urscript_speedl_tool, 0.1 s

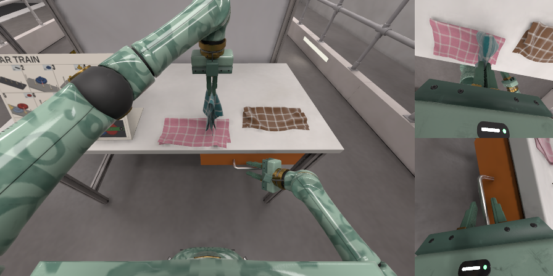R 175 568 287, -57 60 57, -2 -70 72, 32. L 14 298 428, 1 100 0, 100 -1 -1, 3. Base. Head 0 52. Camera 1331, 0 79 62, 100 0 0

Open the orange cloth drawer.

speedl(in_tool([0.000, 0.006, 0.000, 0.00, 0.00, 0.00]), a=5) # right
rq_move(255) # right
speedl(in_tool([0.000, 0.000, 0.000, 0.00, 0.00, 0.00]), a=5) # left
rq_move(243) # left
set_base([0.000, 0.000, 0.00])
set_head([0.00, 0.00])
